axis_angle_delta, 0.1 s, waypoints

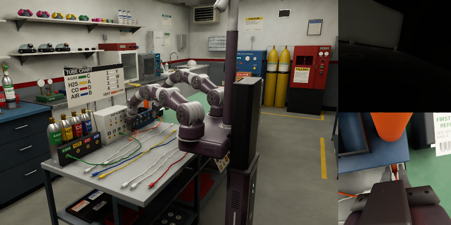R 655 -408 65, 41 -17 -90, -1 -98 18, 23. L 658 -103 55, 36 -27 -89, 0 -96 29, 23. Base. Camera -385 1137 623, 49 -83 -28, -86 -50 -2

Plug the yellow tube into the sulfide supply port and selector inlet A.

right position: -1.3 0.6 1.7; rotation: -0.72 -0.64 -0.28 0.1
left position: -1.1 1.0 1.5; rotation: -0.48 -0.69 0.54 0.6
base: -0.1 0.0 0.0
